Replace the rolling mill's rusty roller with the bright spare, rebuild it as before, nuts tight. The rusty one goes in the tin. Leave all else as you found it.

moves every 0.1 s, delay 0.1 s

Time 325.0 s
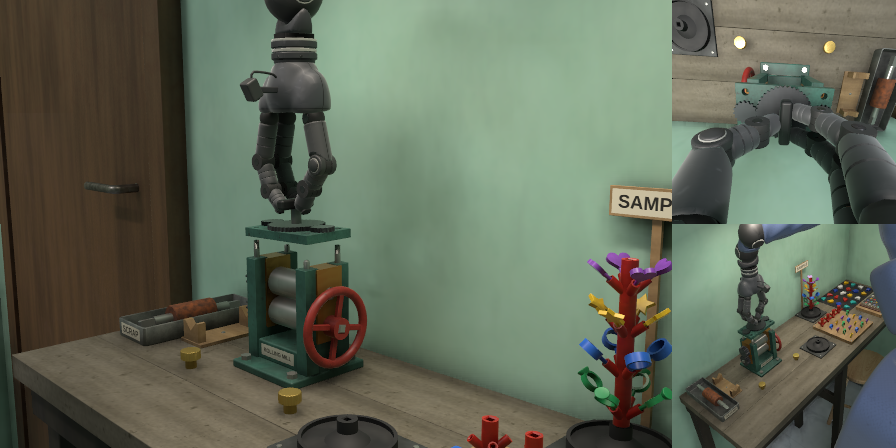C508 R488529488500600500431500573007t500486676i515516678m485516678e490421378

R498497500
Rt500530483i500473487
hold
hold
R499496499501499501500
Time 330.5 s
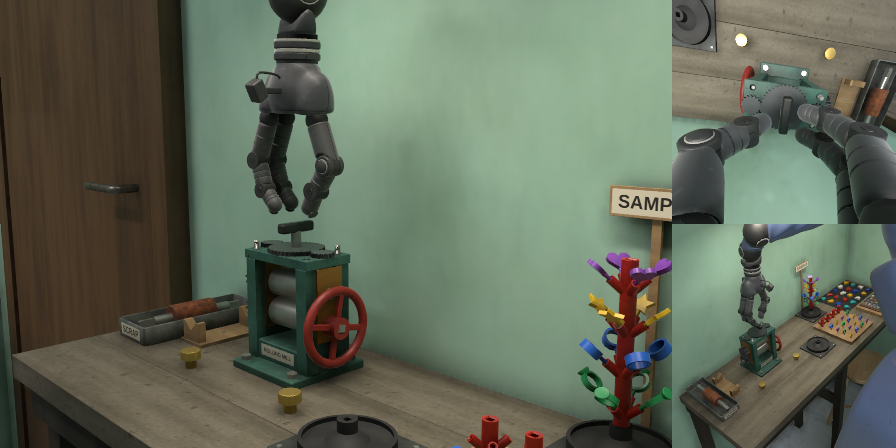C508 R488528486498600502421497561029t500474676i515525678m485525678e491422374

R498503479499453498500e491489486
R497506480499453499500e493491486
R497506479499454499500e493491486
R498506478499454499500e492490486
R498506479499453499500e492491486
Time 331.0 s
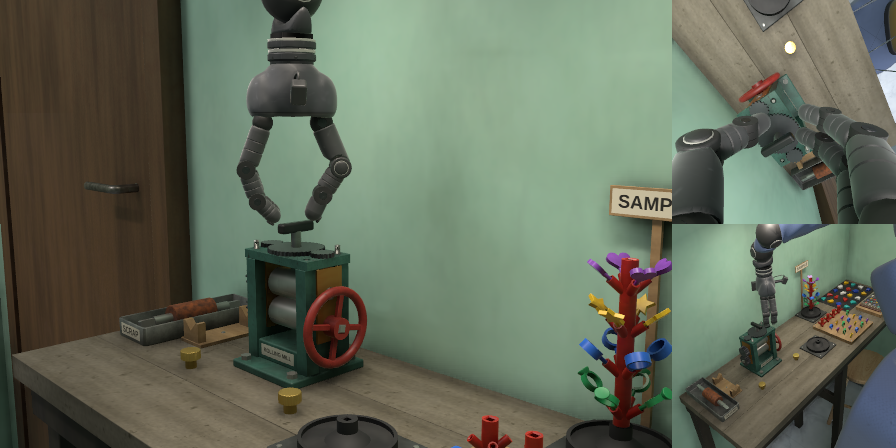C508 R488531473499600499404499472030t500473676i515526678m485526678e485414364

R498506479499453499500e492492487
R497506479499454500500e491492488
R497505479499454500500e491491488
R498506479498453500500e492492489
R498507479498453500500e492493490
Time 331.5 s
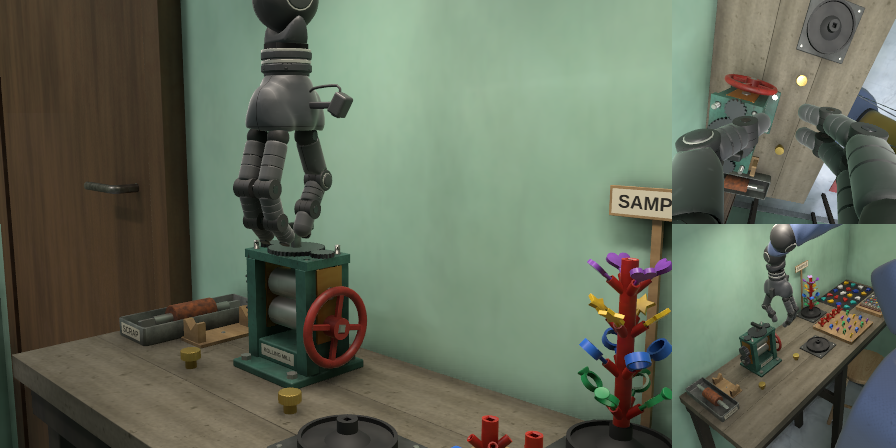C508 R488534463500600498452498412030t500473676i515526678m485526678e481409358

R497510480498454501500e496497489
R497516481499458501500e514512488
R498524483499465501500e534530488
R500529490499479500500e542540494
R500530497499492500500e535536502
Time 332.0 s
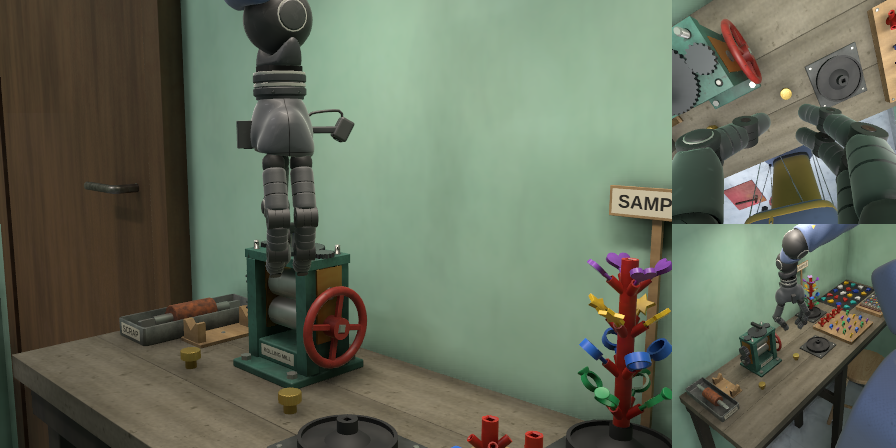C508 R487542452501600496530495405030t500473676i515526678m485526678e485413352

R498529501
R497529501
R497529500
R499529500
R500529500e512515509
